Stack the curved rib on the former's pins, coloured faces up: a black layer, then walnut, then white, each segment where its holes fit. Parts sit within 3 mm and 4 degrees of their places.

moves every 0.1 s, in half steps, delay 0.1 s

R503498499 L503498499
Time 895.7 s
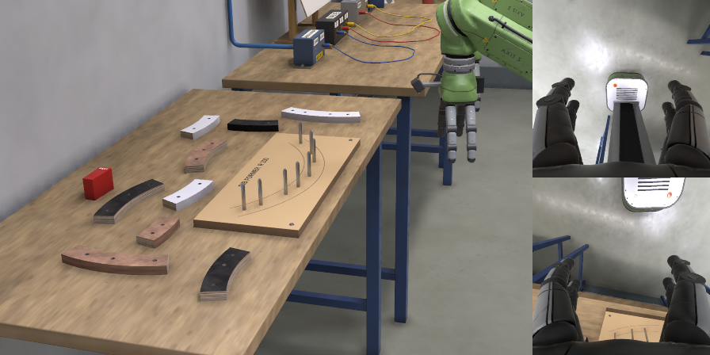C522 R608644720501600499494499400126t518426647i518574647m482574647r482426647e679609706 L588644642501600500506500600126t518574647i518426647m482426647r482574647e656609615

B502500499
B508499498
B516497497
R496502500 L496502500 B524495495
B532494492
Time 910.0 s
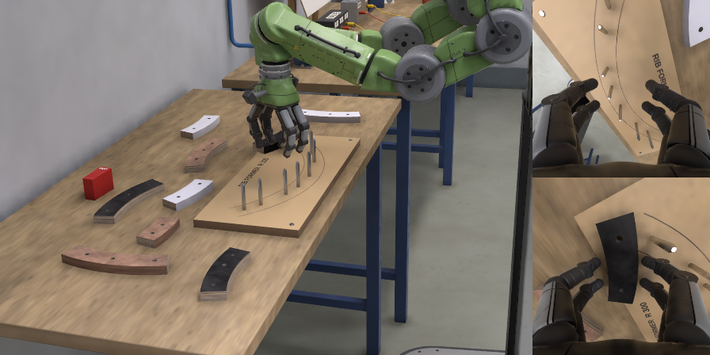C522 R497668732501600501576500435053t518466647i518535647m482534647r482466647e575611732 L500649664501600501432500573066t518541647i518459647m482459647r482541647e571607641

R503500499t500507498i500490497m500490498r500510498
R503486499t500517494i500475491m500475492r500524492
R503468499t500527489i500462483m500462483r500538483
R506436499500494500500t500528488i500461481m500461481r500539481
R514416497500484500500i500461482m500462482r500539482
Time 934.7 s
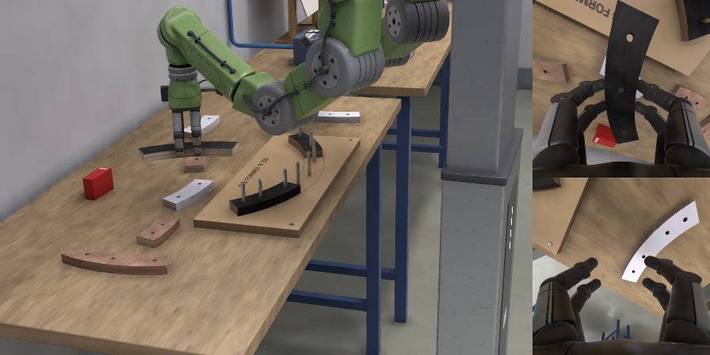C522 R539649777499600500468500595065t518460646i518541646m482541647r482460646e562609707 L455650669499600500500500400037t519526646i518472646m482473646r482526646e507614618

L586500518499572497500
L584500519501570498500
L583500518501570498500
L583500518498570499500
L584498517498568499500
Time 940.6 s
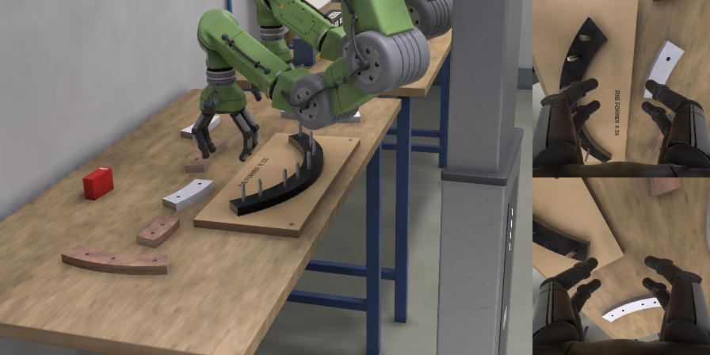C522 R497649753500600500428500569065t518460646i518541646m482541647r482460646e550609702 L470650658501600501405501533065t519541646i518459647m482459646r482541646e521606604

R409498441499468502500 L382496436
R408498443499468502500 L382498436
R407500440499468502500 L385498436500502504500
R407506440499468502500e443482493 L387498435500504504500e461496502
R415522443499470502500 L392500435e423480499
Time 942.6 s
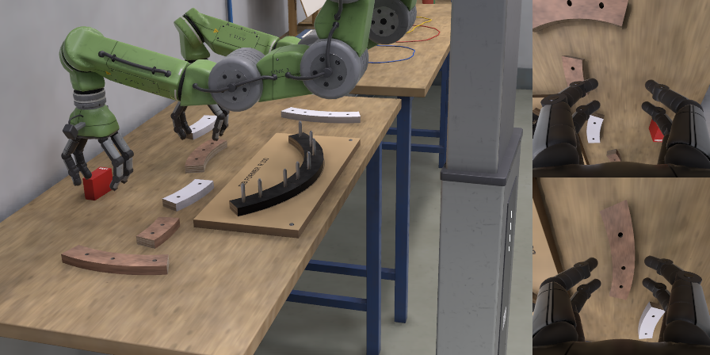C522 R455661727499600499404499527065t518460646i518541646m482541647r482460646e526609700 L412650628500600501407500537065t519541646i518459647m482459646r482541646e486597606

hold
R499516502
R497536505
R499550506
R500552504500500500500
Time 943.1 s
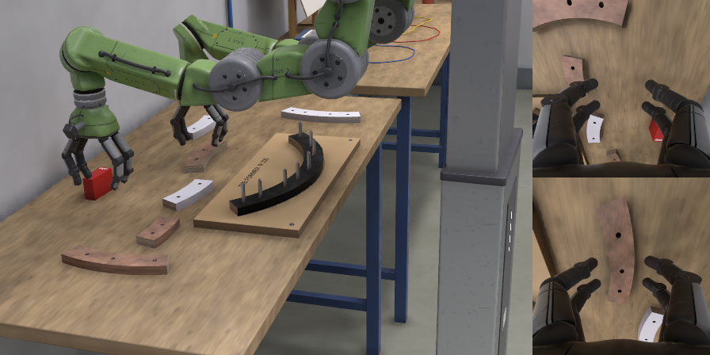C522 R454666728500600499404500527065t518460646i518541646m482541647r482460646e526609700 L413650628500600501407500537065t519541646i518459647m482459646r482541646e486597606

R502536501
R503516499
hold
R503500499
hold
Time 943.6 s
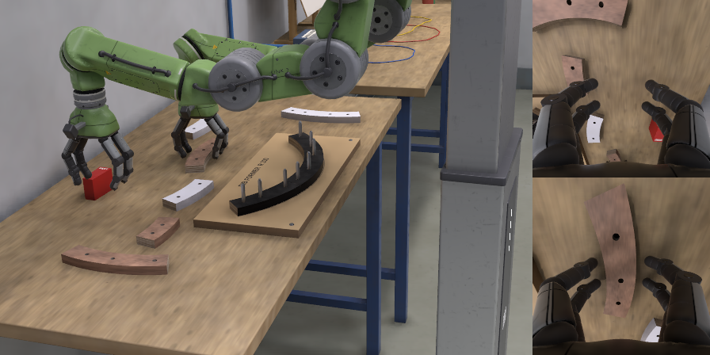C522 R454673728500600499404500527065t518460646i518541646m482541647r482460646e526611700 L412650628500600501407500537065t519541646i518459647m482459646r482541646e486597606

hold
Rt500503500i500497500m500497500r500503500
R503500499t500509500i500492500m500492500r500508500
Rt500512500i500488500m500488500r500512500
R503500499t500512500i500488500m500488500r500512500
R503500499t500510500i500489500m500489500r500511500
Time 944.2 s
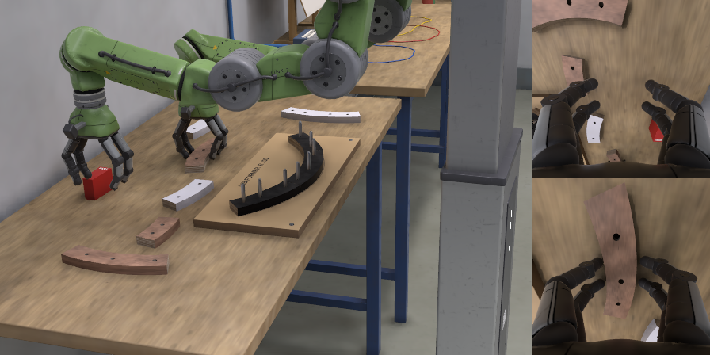C522 R454673728500600499404500527047t518469646i518532647m482532647r482468646e526611700 L412650628500600501407500537065t519541646i518459647m482459646r482541646e486597606

Rt500505499i500491498m500491498r500508498
R502484501t500514495i500477492m500478492r500522492
R502464501t500524490i500464484m500464484r500535484
R503434499500496500500t500526489i500463483m500463483r500537483
R506412494500488500500m500464484
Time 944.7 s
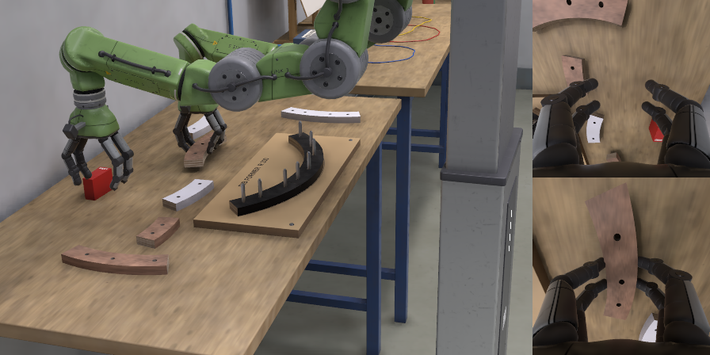C522 R454668728500600499404500527038t518474646i518527646m482527646r482473646e526611700 L412650628500600501407500537065t519541646i518459647m482459646r482541646e486597606

R513406480500468500500r500536484
R521418466501444498500
R525448456501430498500
R527478453498428499500
R529494452499426497500
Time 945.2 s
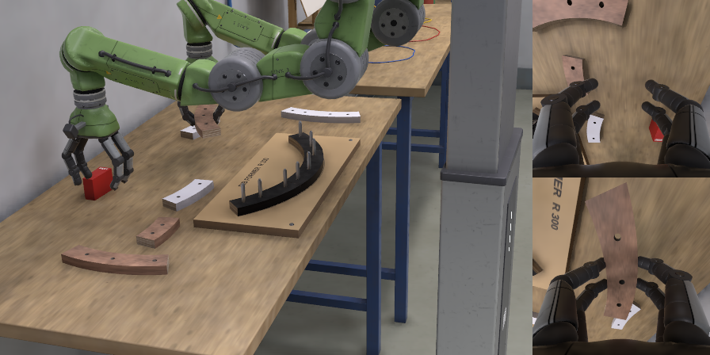C522 R458649721499600500401499483037t518474646i518527646m482527646r482473645e529606697 L413650628500600501407500537065t519541646i518459647m482459646r482541646e486597606

R529496452499424497500
R531498451498426499500
R531498453498428499500
R531498453500426500500
R529498452500426500500
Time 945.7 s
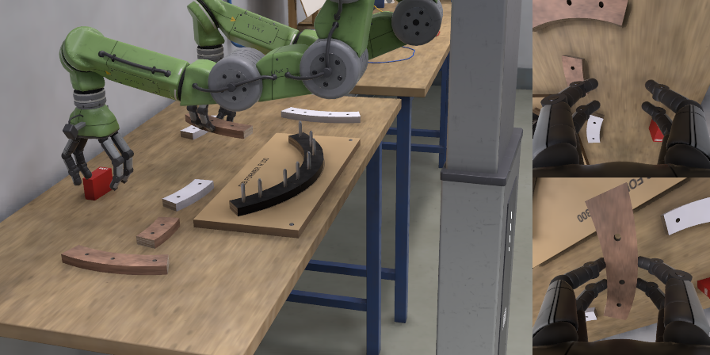C522 R465649708500600499435499424037t518474646i518527646m482527646r482473645e538605691 L412650628500600501407500537065t519541646i518459647m482459646r482541646e486597606

R530498455499426497500
R529498457499426497500
R530500455500426500500
R530500455500426500500
R532498456498428499500
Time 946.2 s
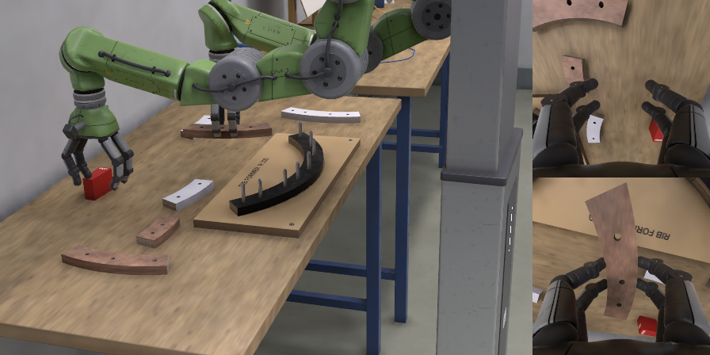C522 R472649695501600500500500400037t518474646i518527646m482527646r482473645e547604687 L412650628500600501407500537065t519541646i518459647m482459646r482541646e486597606

R531498453498428499500
R529500452500426500500
R528500454500426500500e527484491 Le497502501
R529498457498428499500e525492494
R527498460498434499500e519502495
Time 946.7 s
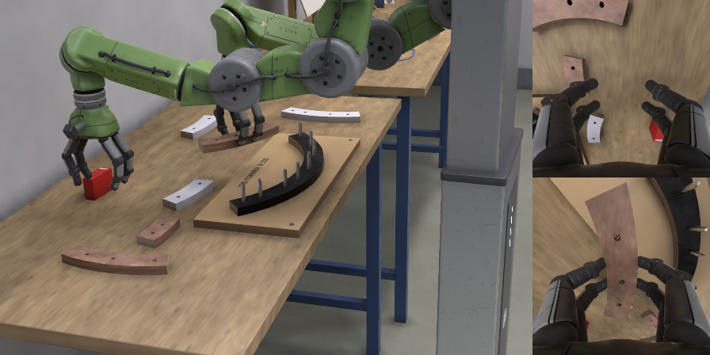C522 R479649682501600500564500423037t518474646i518527646m482527646r482473645e555602684 L413650628501600501407500537065t519541646i518459647m482459646r482541646e486597606

R522500469500450500500e514504497
R514498481500466500500e510498499
R511498490498480499500
R509498494498490499500
R505498496500496500500
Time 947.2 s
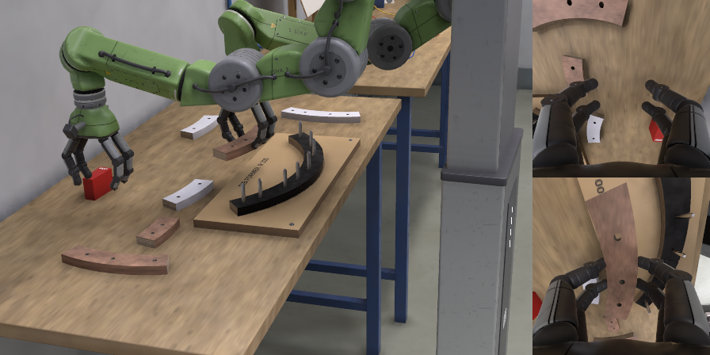C522 R484649676501600500587499451037t518474646i518527646m482527646r482473645e559602683 L413650628500600501407500537065t519541646i518459647m482459646r482541646e486597606

hold
hold
B499500500
B491499500
B476498500
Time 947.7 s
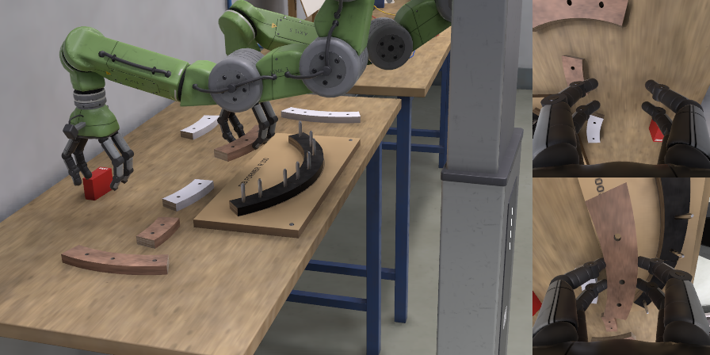C522 R484649675501600500587499452037t518474646i518527646m482527646r482473645e560602683 L413650628500600501407500537065t519541646i518459647m482459646r482541646e486597606

B461497500
B451496500
B450496499
B456497499
B469498500
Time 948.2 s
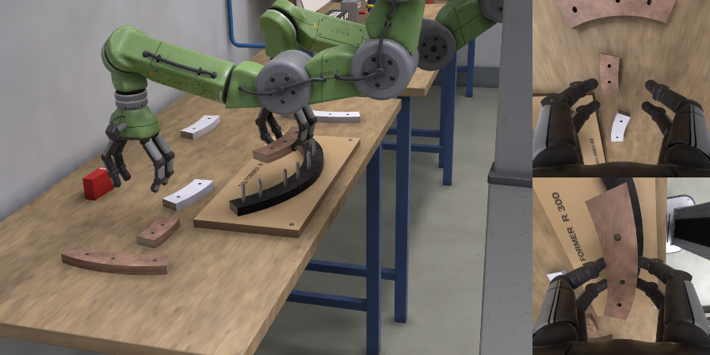C522 R508648668501600501587500451037t518474646i518527646m482527646r482473645e580602677 L436649621500600501407499537065t519541646i518459647m482459646r482541646e507597600

B486499500
hold
hold
hold
hold
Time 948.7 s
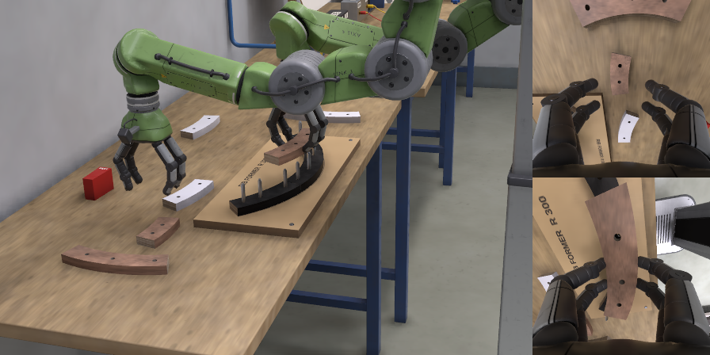C522 R510649668502600500587498451037t518474646i518527646m482527646r482473645e586602675 L438651620501600501407501537065t519541646i518459647m482459646r482541646e513597598

hold
hold
hold
hold
hold
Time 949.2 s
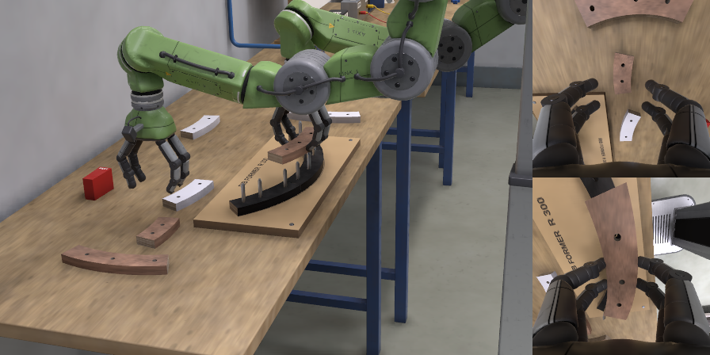C522 R512649667501600500587499451037t518474646i518527646m482527646r482473645e587602675 L441649620500600501407500537065t519541646i518459647m482459646r482541646e513597598

R500506500
R506508499
R508506498
hold
hold
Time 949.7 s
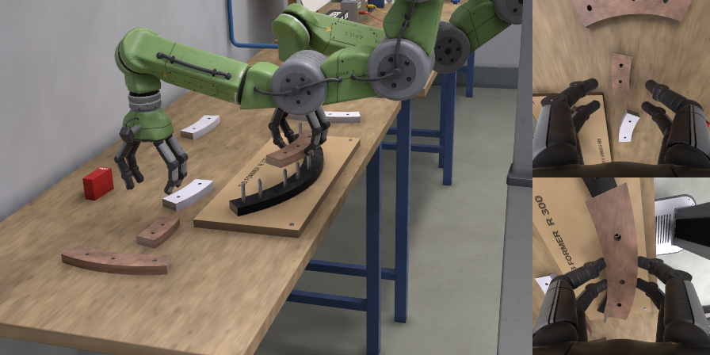C522 R511650667501600500587499451037t518474646i518527646m482527646r482473645e587602675 L440650620500600501407500537065t519541646i518459647m482459646r482541646e513597598

hold
hold
R500498500
R501500498
R499510497502498501500
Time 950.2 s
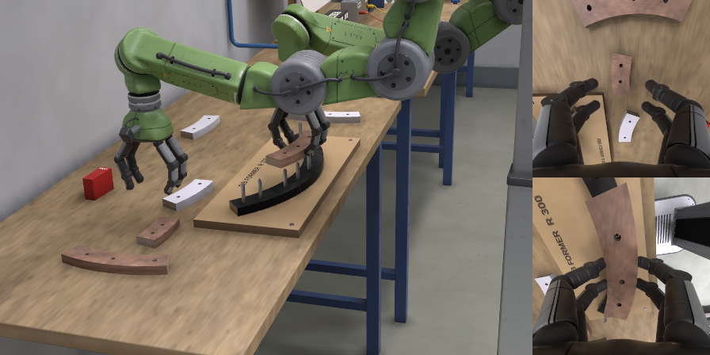C522 R511651667501600500587499451037t518474646i518527646m482527646r482473645e587602675 L440650620500600501407500537065t519541646i518459647m482459646r482541646e513597598

R497520498
R497520501
R501516503
R502514501
R503516499
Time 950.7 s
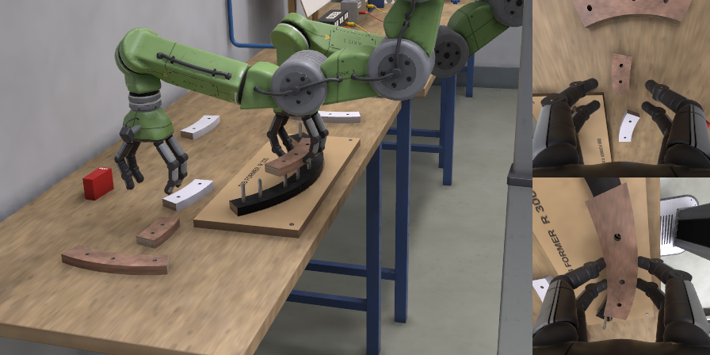C522 R510655667501600501588499452037t518474646i518527646m482527646r482474645e587605674 L440650620500600501407500537065t519541646i518459647m482459646r482541646e513597598

R502522501
R500534500r500534485
R500532500
R503528499
R503520499501500503500
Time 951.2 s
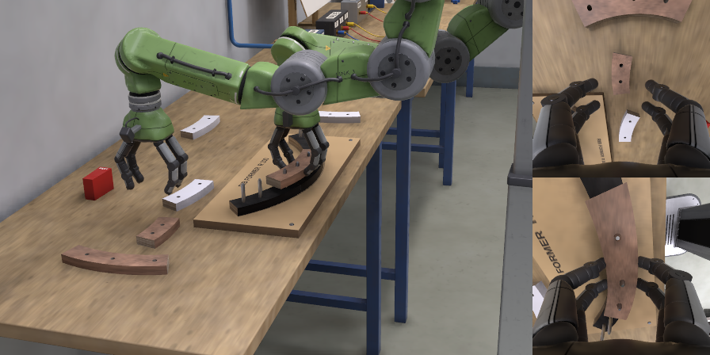C522 R511663667501600501588499452037t518474645i518527646m482527646r482474645e587607675 L440650620500600501407500537065t519541646i518459647m482459646r482541646e513597598

R503512499
R503506499
hold
hold
Rt500513496i500480494m500480494r500519495 L503508499
Rt500499500i500499500m500499500r500501500 L503518499
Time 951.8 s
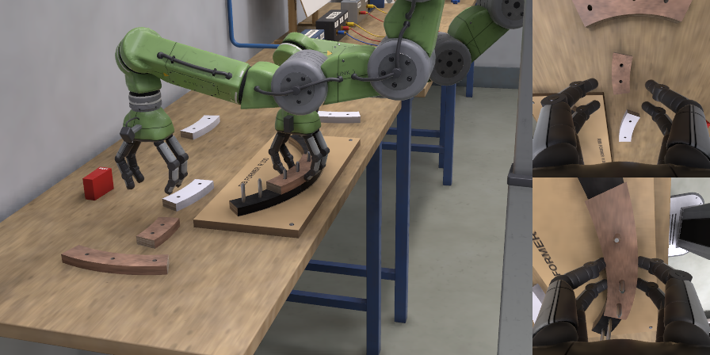C522 R511665667500600501588500452037t518474645i518527646m482527646r482474645e588609675 L440650620500600501407500537065t519541646i518459647m482459646r482541646e513597598

R502500501i500501500m500501500r500499500 L503534499
R502498501t500499500i500501500m500501500r500499500 L503544499
R502490501t500499500i500501500m500501500r500499500 L503540499
R501474503t500498500i500502500m500502500r500498500 L503528499
R498446515500504500500t500491500i500508500m500509500r500491500 L504516500
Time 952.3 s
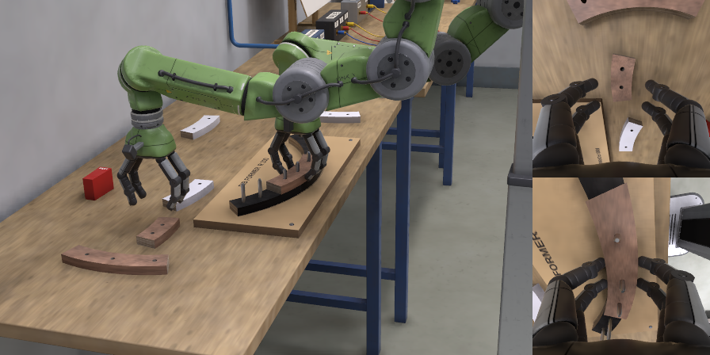C522 R511664667501600501588500452043t518472646i518530646m482530646r482471646e588609675 L440659620501600501407500537065t519541646i518459647m482459646r482541646e514601598

R495428535498510499500t500488500i500512500m500513500r500489500 L504508500
R489436571498522499500t500490500i500509500m500509500 L503504499
R484456605501534498500t500495500
R483476623501540498500t500498501r500497501
R482490628500542500500 L502498501
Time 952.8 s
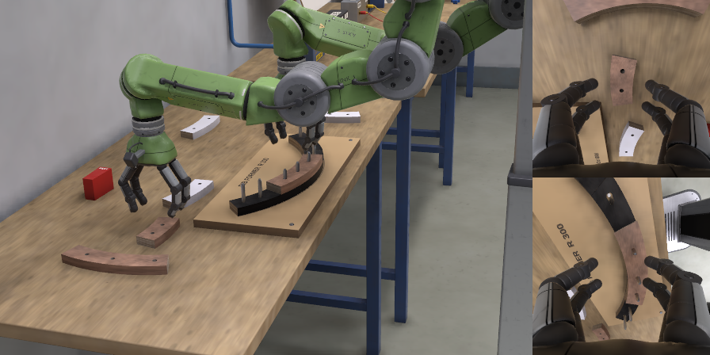C522 R508650682501600500579500439065t518460646i518541646m482541646r482461646e584603676 L440662620500600501407500537065t519541646i518459647m482459646r482541646e514602598

R488498629500542500500
R496500629503544499500
R504500627503544499500
R512498625502544501500e473492544
R519498625502546501500e479490546
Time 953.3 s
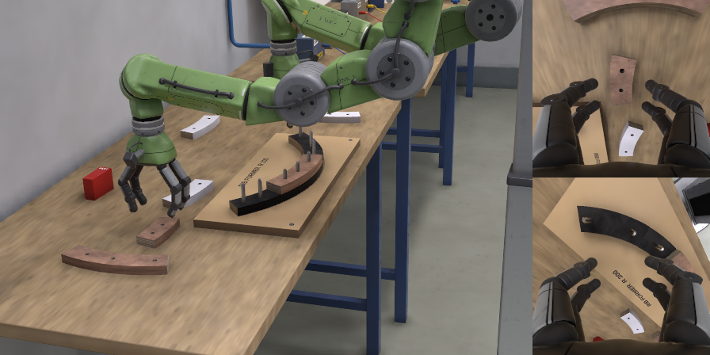C522 R505649716502600499549498413066t518459647i518541646m482541646r482459647e575602686 L440662620500600501407500537065t519541646i518459647m482459646r482541646e514602598

R528498623503546499500
R534498620503546499500
R541500620503546499500
R552500617503546499500
R559498614504546500500
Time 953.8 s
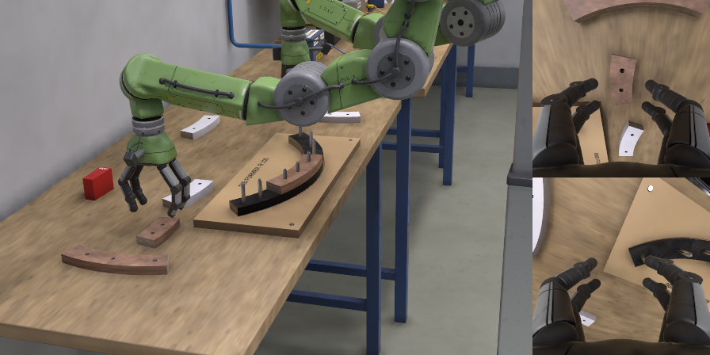C522 R513649750501600498509498400066t518459647i518541646m482541646r482459647e570599699 L440662620500600501407500537065t519541646i518459647m482459646r482541646e514602598

R565496611503546502500
R570496607502546501500
R573498602503544499500
R569498594503540499500
R553500570501530498500
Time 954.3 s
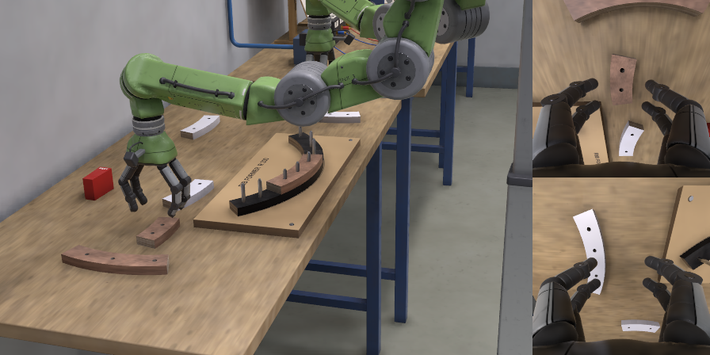C522 R530648779500600499467499406066t518459647i518541646m482541646r482459647e572597715 L440661620500600501407500537065t519541646i518459647m482459646r482541646e514602598

R535498545503520499500
R521498523503512499500
R513498510502506501500
R505498503
hold
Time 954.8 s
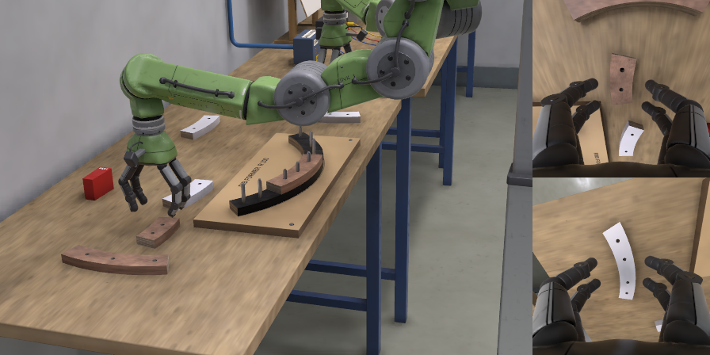C522 R540649792500600499451499413066t518459647i518541646m482541646r482459647e574596722 L440662620500600501407500537065t519541646i518459647m482459646r482541646e514602598

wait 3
L502500497
R500498496
hold
hold
R502496497
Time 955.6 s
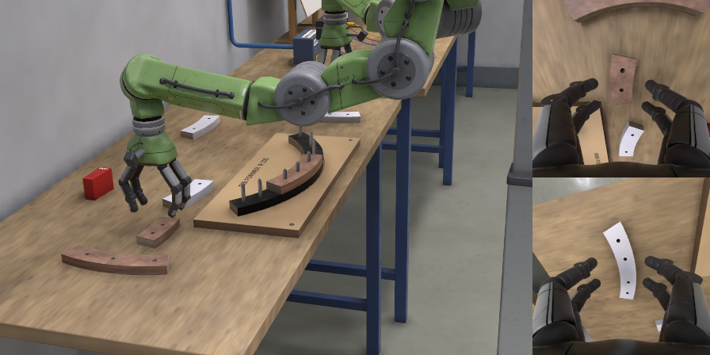C522 R540649792500600499451499413066t518459647i518541646m482541646r482459647e574596722 L440662620500600501407500537065t519541646i518459647m482459646r482541646e514602598

hold
L499508497
L499526497
R501498498 L498542496
L498552496
L499544497
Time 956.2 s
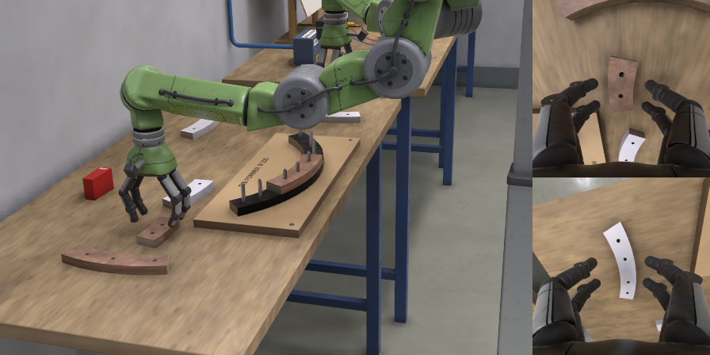C522 R540649792500600499451499413066t518459647i518541646m482541646r482459647e574596722 L440668620501600501407500537065t519541646i518459647m482459646r482541646e514604598

L502528497
L499510497501498503500
hold
hold
hold
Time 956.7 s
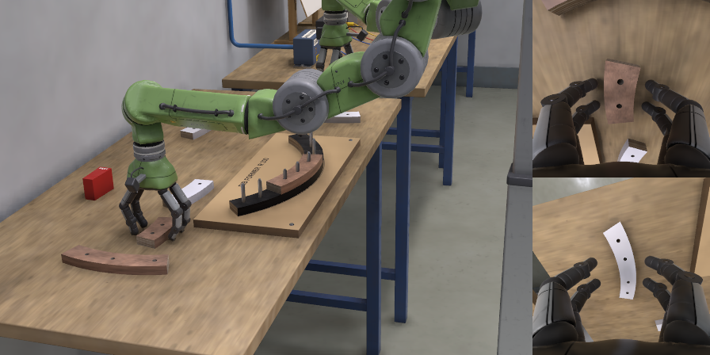C522 R540649792500600499451499413066t518459647i518541646m482541646r482459647e574596722 L439674620500600501407500536065t519541646i518459647m482459646r482541646e514606598

L504500498t500497500i500503500m500503500r500497500
Lt500492500i500508500m500508500r500491500
L501500498t500488500i500512500m500512500r500488500
L501502498t500488500i500512500m500512500r500488500
Lt500489500i500511500m500511500r500489500
L502498497t500494499i500511498m500510498r500490498
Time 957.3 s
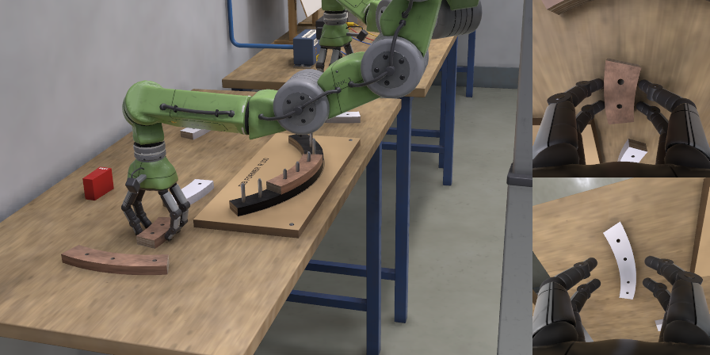C522 R540649792500600499451499413066t518459647i518541646m482541646r482459647e574596722 L439674620500600501407500536044t519530646i518469647m482469646r482530646e514606598

L502484497t500484495i500524492m500524492r500477493
L502464497t500474490i500538483m500538483r500464484
L506438499500502500500t500473488i500539481m500539482r500462482
L515418502500506500500i500538482
L538412514500514500500t500474489
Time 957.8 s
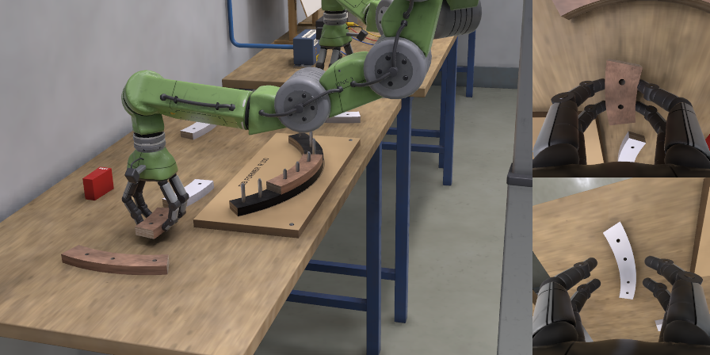C522 R539649792500600499451499413066t518459647i518541646m482541646r482459647e574596722 L440667620500600501407499537037t519527646i518473646m482473646r482527646e515604597

L561424526499524497500r500463483
L582448534499532497500
L595470540499536497500
L602490544499538497500
L601500546499540497500
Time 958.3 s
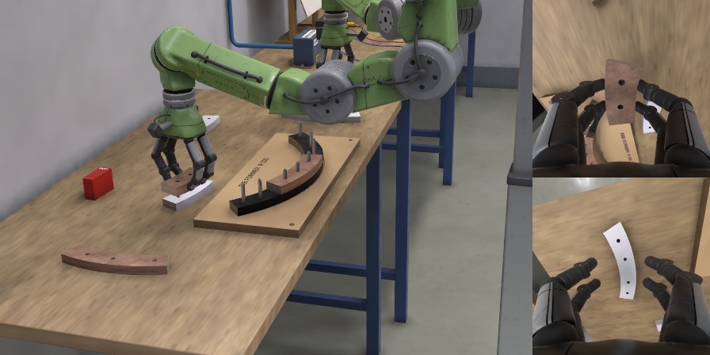C522 R540649792500600499451499413066t518459647i518541646m482541646r482459647e574596722 L457650627499600501418499557037t519526646i518473646m482473646r482526646e528602597

L600504543499538497500
L595504540501536498500
L576506533501530498500
L555508522499522497500
L533508511499512497500
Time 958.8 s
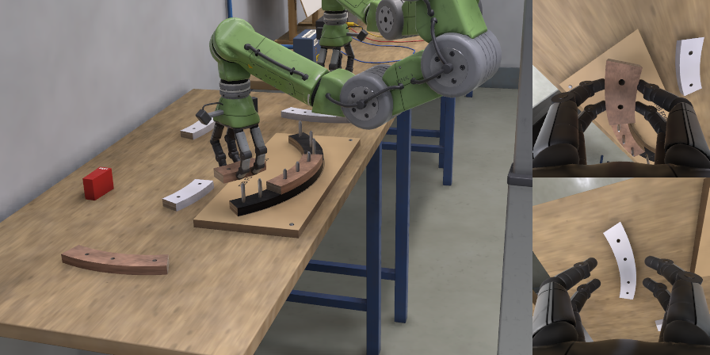C522 R540649792500600499451499413066t518459647i518541646m482541646r482459647e574596722 L481651638499600501441499580037t519526646i518473646m482473646r482526646e544604595

L517504506501506498500
L508502503
hold
hold
L502500497
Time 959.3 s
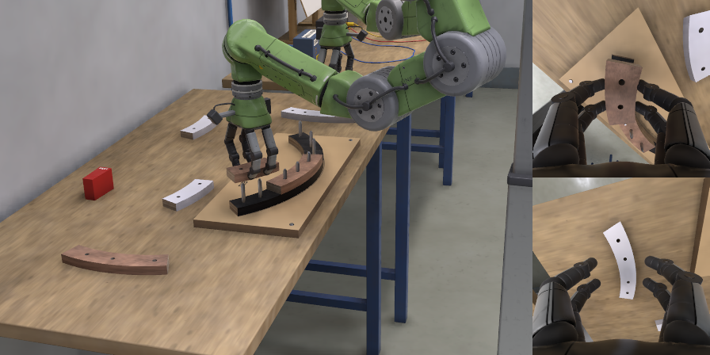C522 R540649792500600499451499413066t518459647i518541646m482541646r482459647e574596722 L486652641501600501446500584037t519526646i518473646m482473646r482526646e547605594

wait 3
L504506498
L506514499
L504518498
L502514497
L502514497502500501500
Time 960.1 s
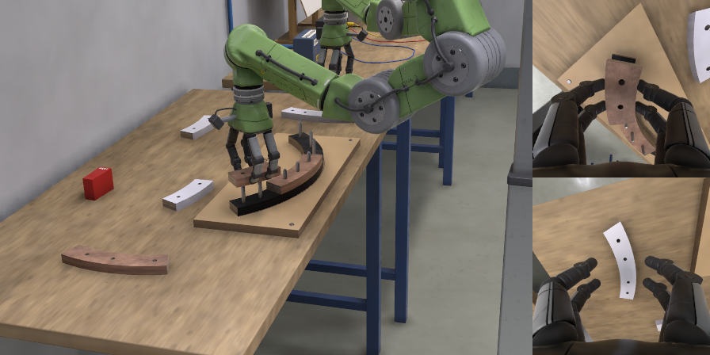C522 R540649792500600499451499413066t518459647i518541646m482541646r482459647e574596722 L487655641501600501446500584037t519526646i518473646m482473646r482526646e547606594

L501516498
L502524497
L502530497
L502532497
L502532497
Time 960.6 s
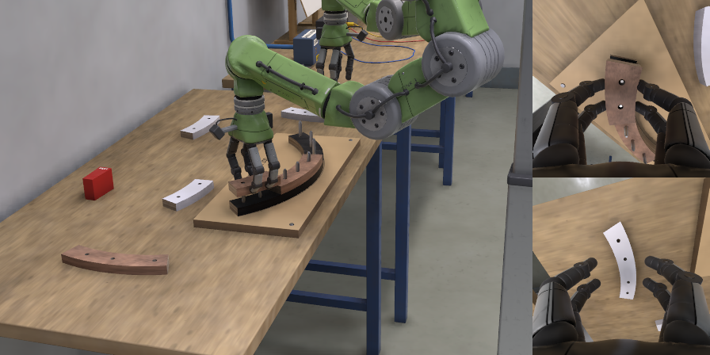C522 R540649792500600499451499413066t518459647i518541646m482541646r482459647e574596722 L487661641500600501446499584037t519526646i518473646m482473646r482526646e548609594

L501524498
L501514498
hold
hold
hold
